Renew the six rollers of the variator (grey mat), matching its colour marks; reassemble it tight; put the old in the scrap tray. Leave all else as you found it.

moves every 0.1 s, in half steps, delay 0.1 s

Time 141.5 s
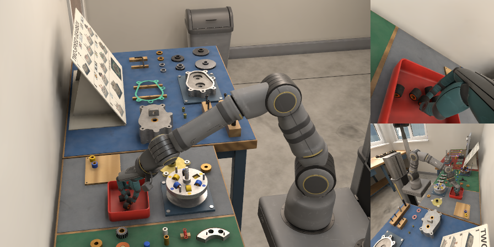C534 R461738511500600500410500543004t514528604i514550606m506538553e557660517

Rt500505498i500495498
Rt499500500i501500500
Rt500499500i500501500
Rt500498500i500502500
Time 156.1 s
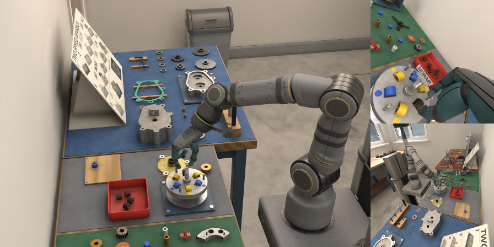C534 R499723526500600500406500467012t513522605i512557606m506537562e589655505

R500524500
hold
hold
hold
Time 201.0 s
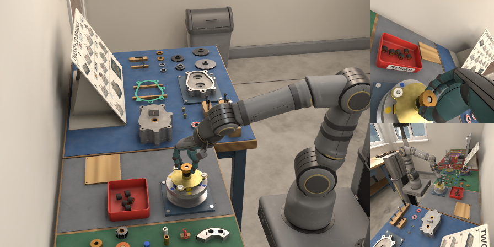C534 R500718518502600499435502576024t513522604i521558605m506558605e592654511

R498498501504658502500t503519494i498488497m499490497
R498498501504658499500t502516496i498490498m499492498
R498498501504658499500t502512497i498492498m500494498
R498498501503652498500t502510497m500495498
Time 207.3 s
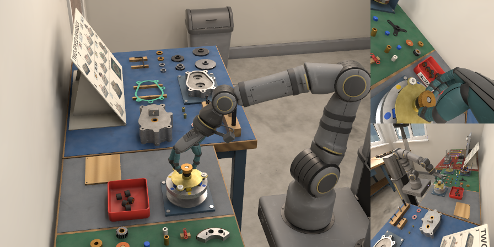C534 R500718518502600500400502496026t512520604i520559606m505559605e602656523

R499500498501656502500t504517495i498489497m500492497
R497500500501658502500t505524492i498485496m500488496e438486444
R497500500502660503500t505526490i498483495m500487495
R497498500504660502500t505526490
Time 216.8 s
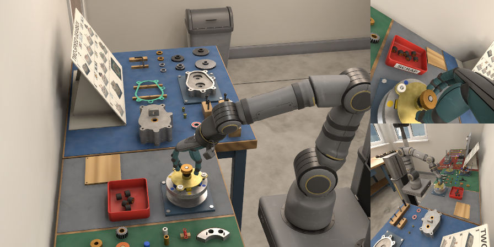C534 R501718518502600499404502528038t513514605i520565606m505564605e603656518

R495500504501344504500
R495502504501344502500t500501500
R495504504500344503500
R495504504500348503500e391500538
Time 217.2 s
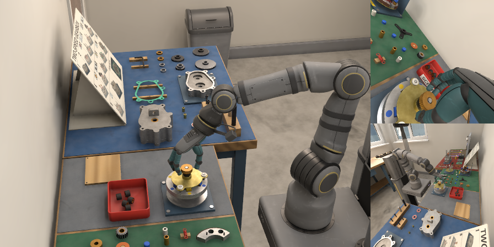C534 R501718518501600500409501458038t513514605i520564606m505564605e599657531

R497500502498358504500
R496496501500370503500
R498496501500374503500
R498500501501366502500
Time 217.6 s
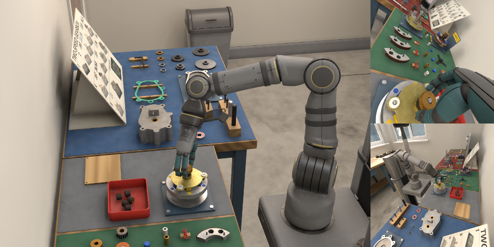C534 R500718518500600500472500404037t513514605i520564606m505564605e580658539

R498504501502356499500
R498508501503348498500
R497508500503362498500
R497506500500404497500
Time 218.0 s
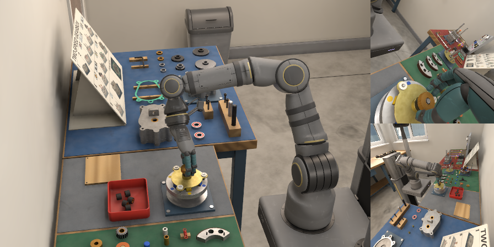C534 R500717518499600500536500407037t513514605i520564606m505564605e566666549

R499502498500448497500
R500500500
hold
hold
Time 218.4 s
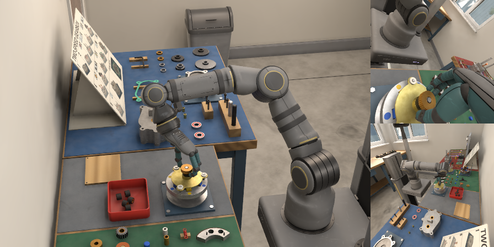C534 R500718518500600500571500429037t513514605i520564606m505564605e555673550

hold
Rt500505500i500494500m500495500
Ri500493500
R500500500500504500500t500506500m500495500e505492494
R500500500500516500500t500501500m500499500
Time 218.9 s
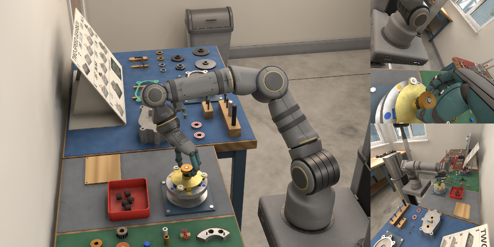C534 R500718518500600500571500430029t513518605i520559606m505560605e555673550

R500500500500556500500t501517495i499491497m500493497
R500498500501598502500t503530489i498484495m500487495
R500498500500632500500t504532487i497483494m500486494e612436469
R499496498498646501500t504530488m500486495
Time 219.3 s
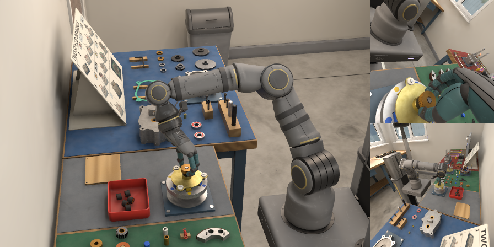C534 R500718518500600501547501412024t512521604i521557605m505558605e565667549

R499496498498646501500m499486495
R497500500499638498500t505525491i498486496m499489496e612448419
R498502501499634498500t504518494i499490497m499492497e610474453
R498500501499640498500t503512497i499493499m500495499e614492472
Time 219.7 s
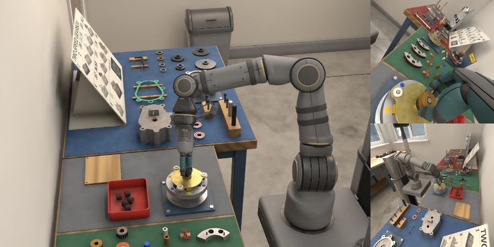C534 R500718518499600501482500402024t512520604i520556605m505557605e579659540

R498498501500648500500t502510498i499495499m501497499
R498498501500654503500t502507499i499496499m501498500
R500498500500656503500t502506499i499496499m500498499
R500498500500654503500t502505499m500498499
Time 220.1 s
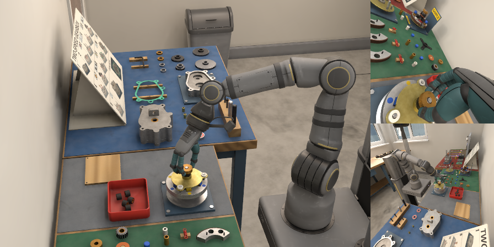C534 R500718518501600501413501451026t512519605i520557606m505558605e599657531

R500500500500652503500t503508499i499495499m500496499
R498500501501654502500t503512497i499492498m500494498
R498500501501656502500t503518495i498489497m500490497
R498500504502658503500i498488497m500489496e433486447
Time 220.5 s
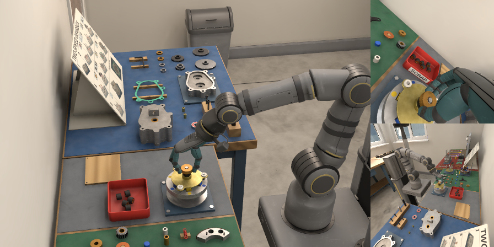C534 R500718518502600499404502529025t513521604i520558606m505560605e601656514

R498500504504660502500
R500498503504660502500
R500498503504660502500
R500498503504660502500
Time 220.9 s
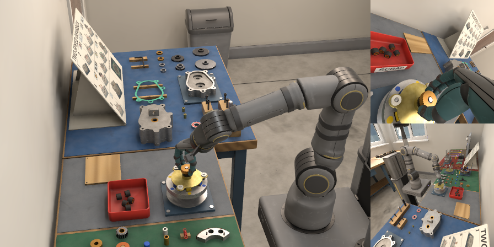C534 R500719518501600498448502586024t514522604i520557606m506559605e590654511

R501498502504660499500
R501498502503660498500
R501498502503642498500
R503498500503600498500
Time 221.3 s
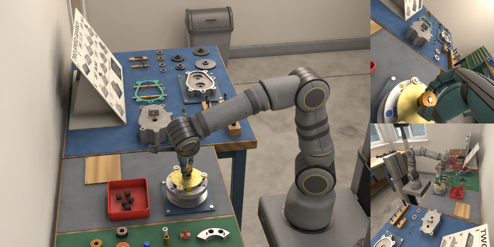C534 R500719518499600499540502592024t514521604i520557606m506559605e564657515

Rt501516495i499490497m499491497
R502498499
hold
Rt500519495i498490497
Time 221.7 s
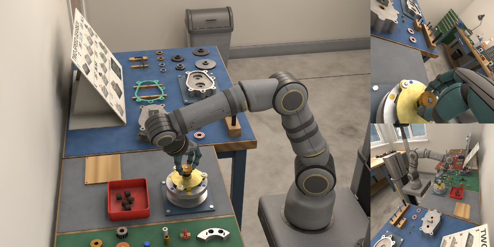C534 R500719518499600500567500574024t514521604i521556605m505558605e559659516

Rt500520494i497489497m500490497
R500500500500500500500
hold
hold
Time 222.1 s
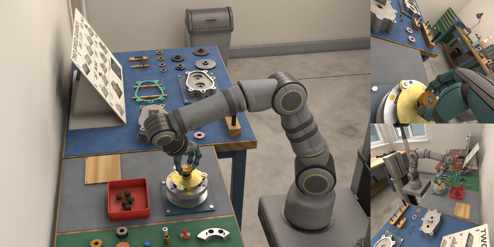C534 R500719518499600500568501573024t514521604i520557605m505558605e559659516

hold
R502498499502494499500t500515496i499492498m500493498
R502498499500482497500t500504499i500498499m500498499
R502498499500444497500t500499500i500501500m500501500
R500498500500402500500t500499500i500501500m500501500
R500496500500368500500t499498500i500502500m500502500
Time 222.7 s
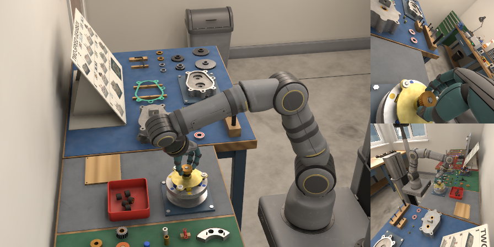C534 R500719518500600500557500582027t515519604i521558605m505559605e563657515

R500494500503350500500t499498500i500502500m500503500
R500496500503344500500t499495500i499506500m500505500
R500496500503342500500t499496500
R501498502502342499500i500503500
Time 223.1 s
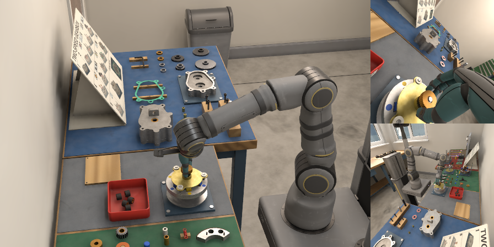C534 R500719518500600499483501599035t514516604i520563606m505563605e584654512

R500498500503342500500
R498498501501344502500
R498496501501346504500
R497496502501348504500
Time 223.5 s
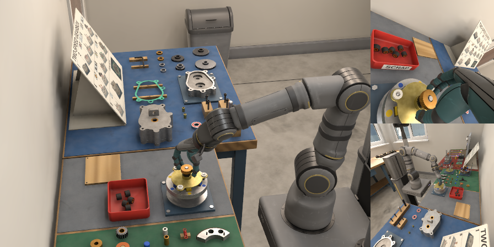C534 R500719518502600499421502562038t513514604i520565606m505565605e598655512

R495496504501348504500
R495498504502348503500
R495500506500346503500
R495502504500344503500e422504583
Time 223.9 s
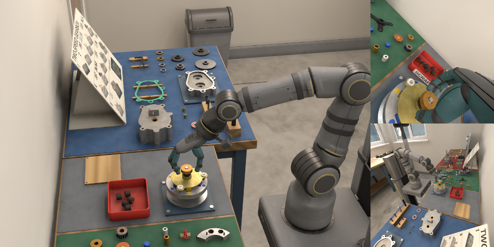C534 R501718518501600500401501486038t513514604i520565606m505565605e602656525

R497502502500344503500
R496502501500356503500
R497498502500370503500e394506522
R498496501500382503500
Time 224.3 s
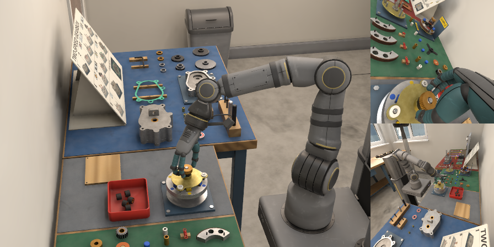C534 R500719518501600500449501414038t513514604i520565606m505565605e585657536

R498498501500378503500
R498502501500366500500
R498506501502354499500
R497508500503348498500
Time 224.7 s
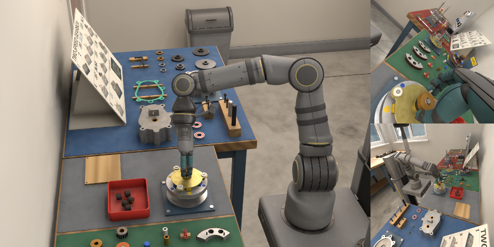C534 R500717518499600500514500401038t513514604i520565606m505565605e569665548

R497506500503378498500
R497504500502424499500e434534502
R499502498502464499500
R500500500
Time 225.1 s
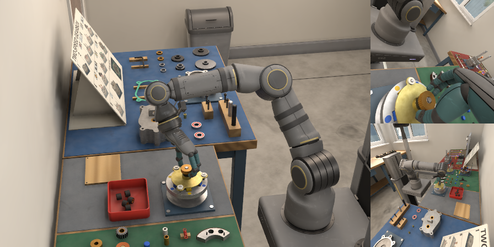C534 R500718518499600500568500427038t513514604i520565606m505565605e556672550

hold
hold
Rt499502500i500498500m500499500
Rt499505500i500494500m500496500
hold
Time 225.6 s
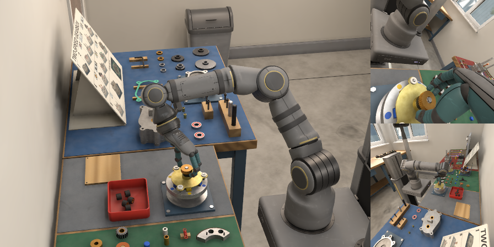C534 R500718518500600500571501429036t513515604i520564606m505564605e556672550

R500500500500502500500t500504500i500494500m500496500
R500500500500506500500t500504500i500494500m500496500
R500500500500516500500t500499500i500499499m500496500
R500500500500552500500i499500499m500496500
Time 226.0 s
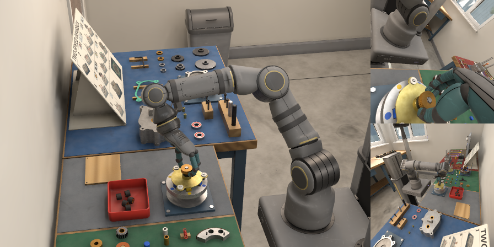C534 R500718518500600500570501429028t513519604i521558606m505560605e556672550

R500500500500592500500t501507499i499494499m500498499e574458492
R500498500500626500500t502521494i498487497m500492496
R498498501498642501500t504533487i498481494m500486493e619428442
R498498501497642500500t505535485i497480493m500484493
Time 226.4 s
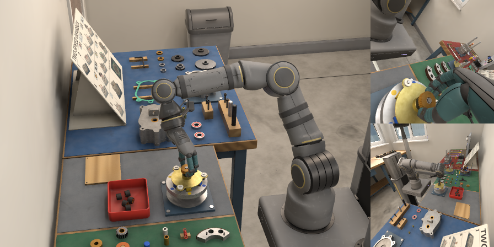C534 R500718518499600501539501408025t512519604i520557605m505558605e565667549

R498500501497636500500t506535485e610444416
R498502501499636498500i496480493e610468443
R498502501499640498500t507535484m498484493
R498500501500646500500
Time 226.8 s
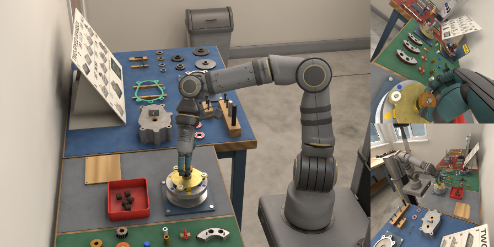C534 R500718518500600500458500409023t511520604i521555605m506557604e587657537

R498500501500648500500
R498498501500650503500
R498498501500650503500
R498500501500650503500
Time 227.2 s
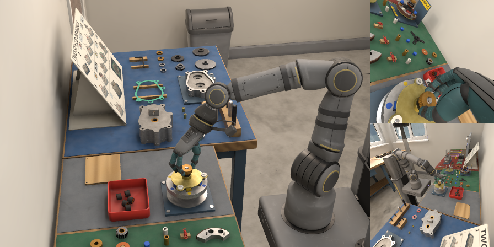C534 R500718518501600501410502456023t512521604i520556606m503557604e598657531

R498500501500650503500
R498500501501632502500t506534485i497478492
R500500503501604502500
R500498503501576502500
